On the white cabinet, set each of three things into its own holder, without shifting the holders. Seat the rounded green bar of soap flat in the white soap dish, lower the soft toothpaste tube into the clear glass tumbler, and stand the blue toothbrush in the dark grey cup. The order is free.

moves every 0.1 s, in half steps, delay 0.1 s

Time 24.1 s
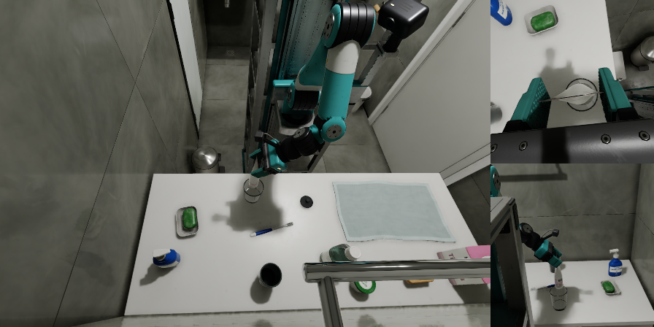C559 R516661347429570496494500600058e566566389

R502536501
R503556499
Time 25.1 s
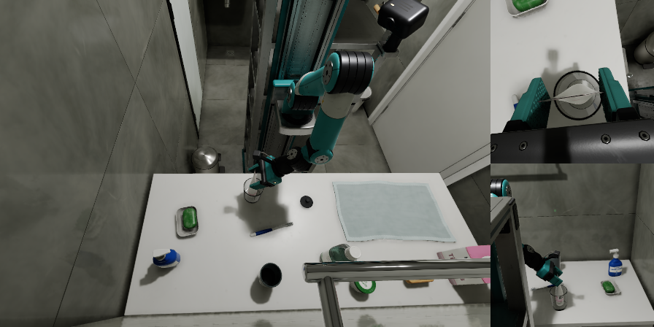C559 R517687347429570496494500600058e566581365

R500500500
hold
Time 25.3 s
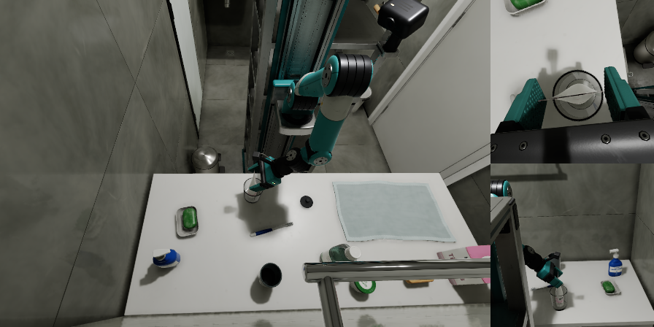C559 R517688347429571497495499600080e566581364

hold
hold
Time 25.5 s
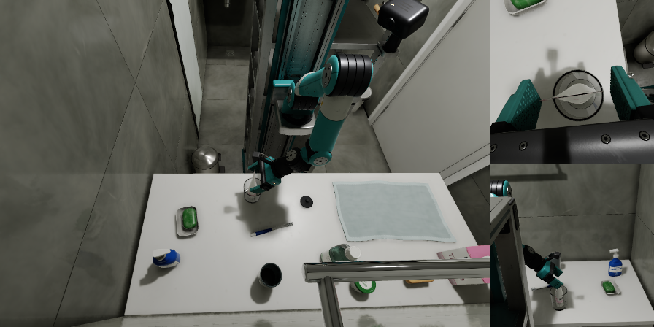C559 R517688347429571497495499600082e566581364

R509486501
R521468502
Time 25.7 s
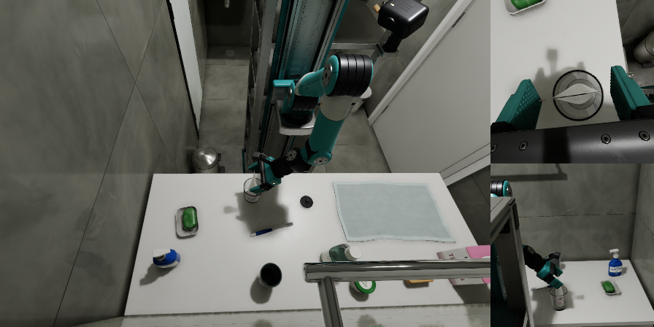C559 R517687347429571497495499600082e566581364

R533448501
R544442496500498500500
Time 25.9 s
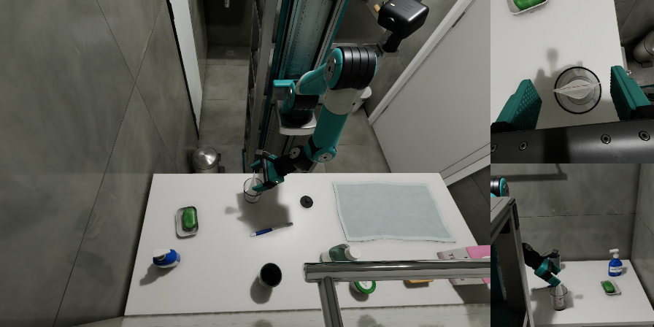C559 R520683347429571497495499600082e567579367

R559454484498494499500
R570476468499492497460
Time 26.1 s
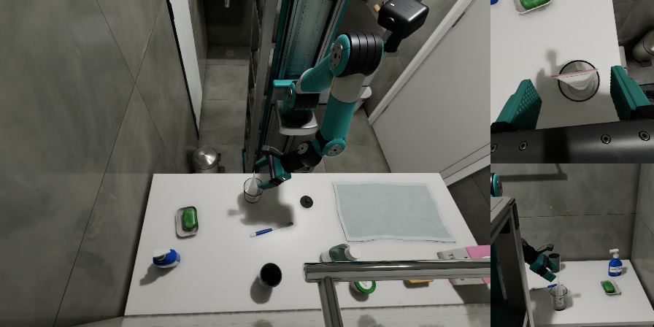C559 R525677346430571495493500600082e570574374

R573508453502492497460
R571534442502490497460
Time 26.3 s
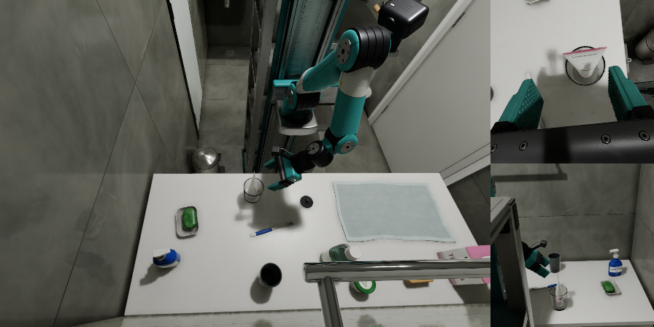C559 R533675342431572493490500599067e574573377

R567554437499488497473
R563562439499488497500
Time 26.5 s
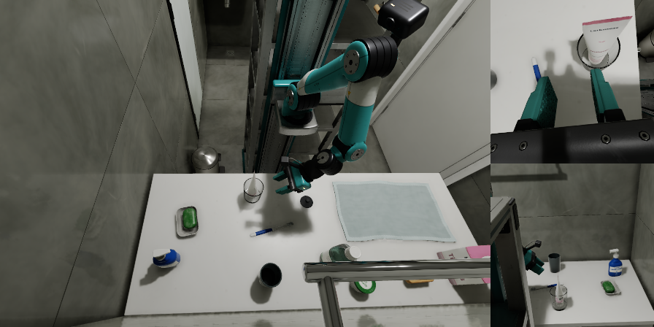C559 R541680335432572491486499599032e579576373

R557572437501488496500
R549574441501488496500
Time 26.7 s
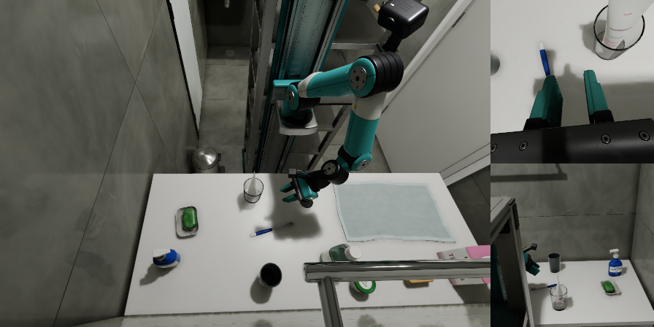C559 R548687328433573488482499598029e584582367

R538580444501488496500
R529580450501488496500
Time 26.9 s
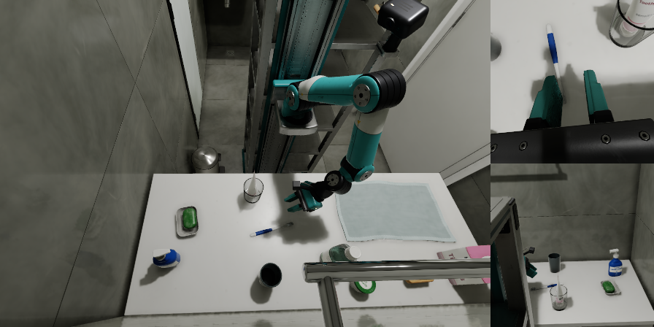C559 R552695322434574486478499597029e588589360

R514570461499490497500
R504552476499494497500
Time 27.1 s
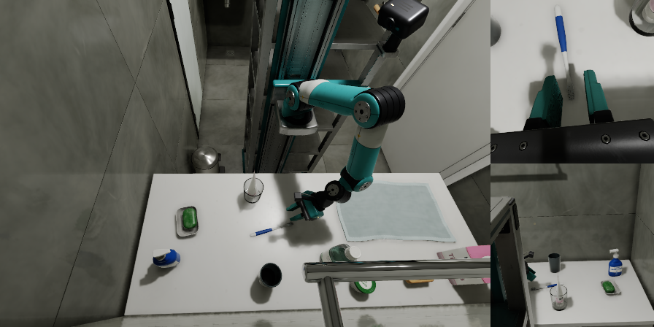C559 R555704317436575483474499596029e590596355

R501528488
R499508497498498499500
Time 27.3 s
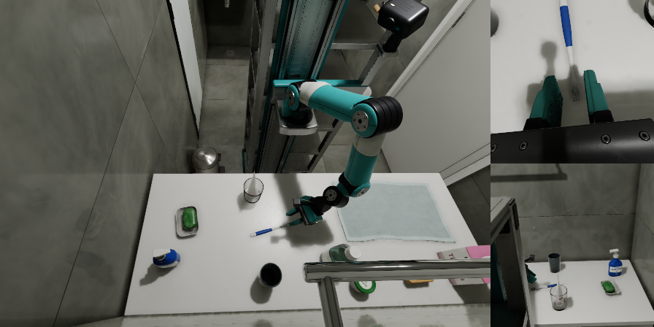C559 R555709315437575482472499596029e591601351

hold
R500500500
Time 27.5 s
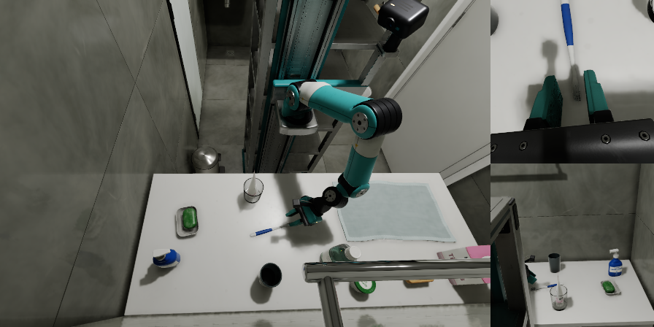C559 R555709315437575481471500596029e591602351

R498502499500500500496
R489512498
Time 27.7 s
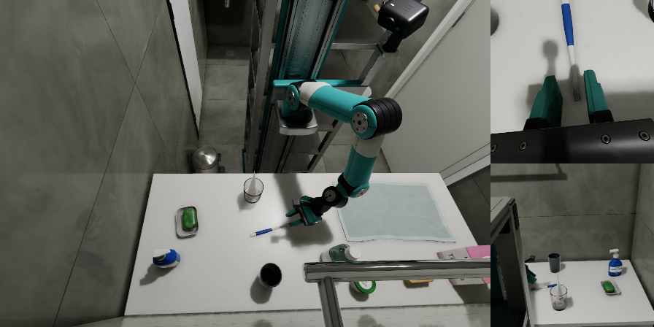C559 R555709314437575481471500596029e591602351

R480524494500500500496
R471538490
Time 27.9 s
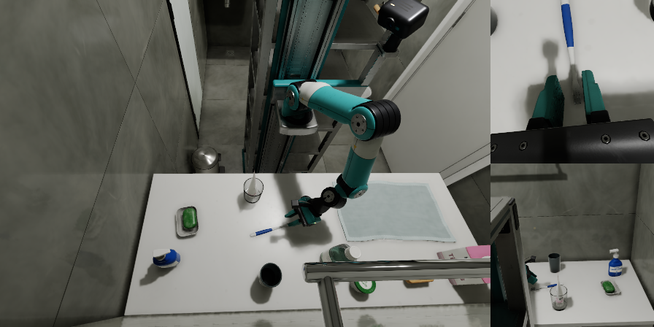C559 R554711314437575481471500596021e590603350

R466544489500500500496
R467546492
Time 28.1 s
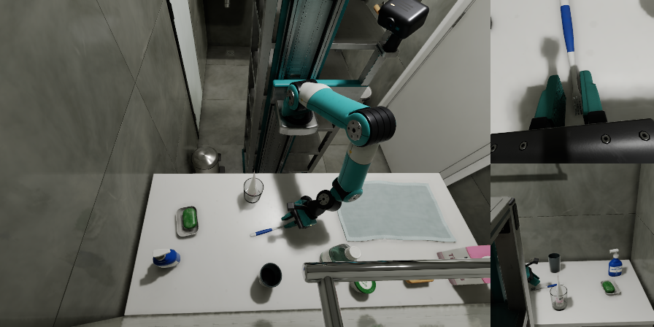C559 R550716313437575481471500596017e589606347

R473538494
R482526495
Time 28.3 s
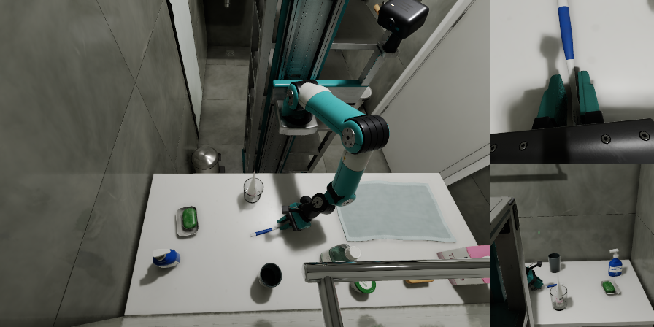C559 R547720312437575481471500596017e586611344

R491516496
R497508498
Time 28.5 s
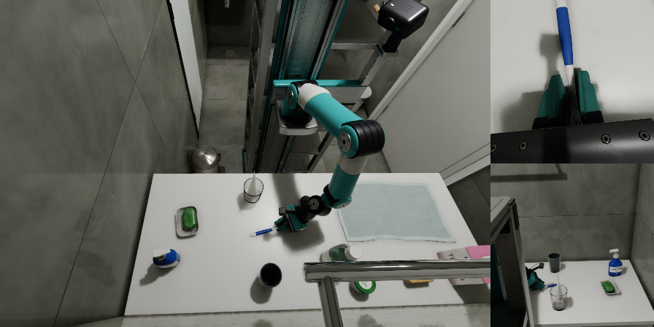C559 R545723312437575481471500596017e585614343

hold
hold
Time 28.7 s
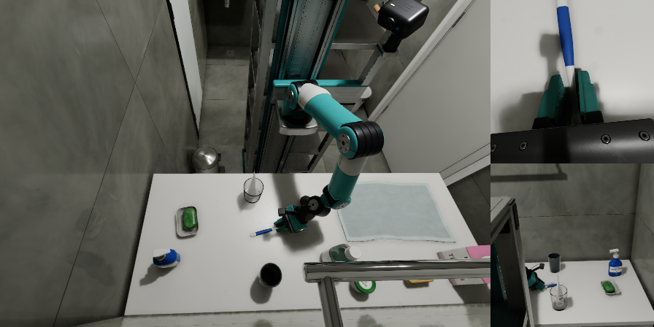C559 R545723311437575481471500596017e584615342

R499502502500502500496
hold
R498502499500500500496
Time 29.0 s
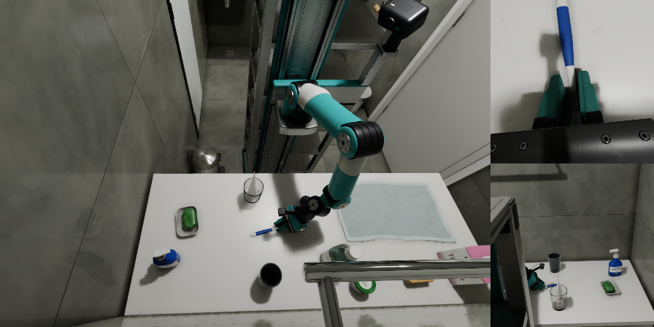C559 R545723311437575481472500596013e584615342

hold
R498502499500500500497
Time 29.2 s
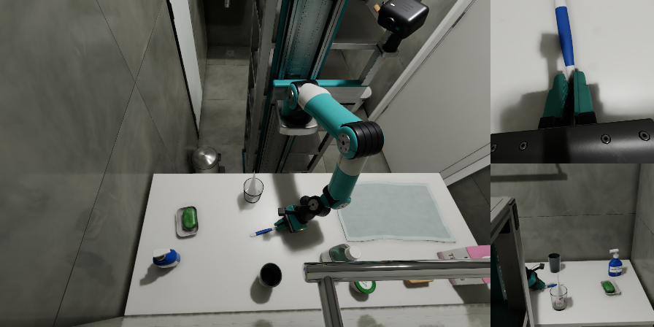C559 R545723311437575481472500596008e584615342

hold
hold
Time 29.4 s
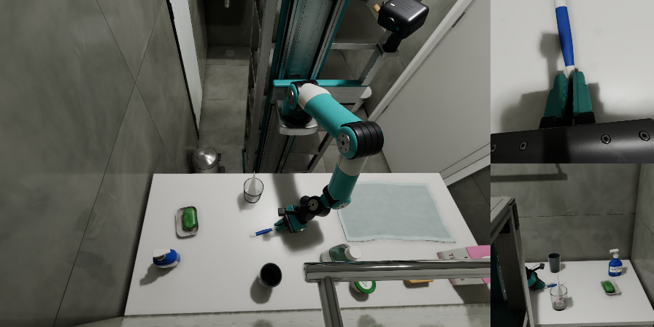C559 R545723311437576481472500596007e584615342

hold
R500490500
R500476500499502497500
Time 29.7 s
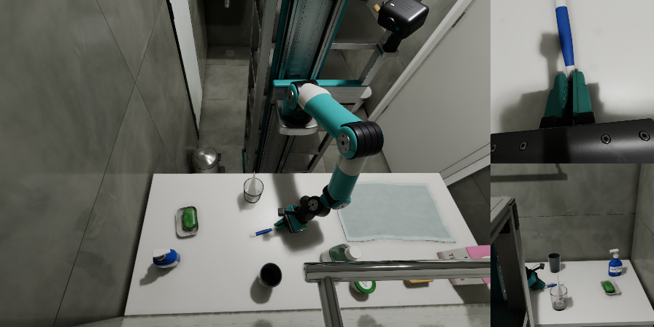C559 R545723311437576481472500596007e584615342

R499460497498506489500
R500452493495510482500
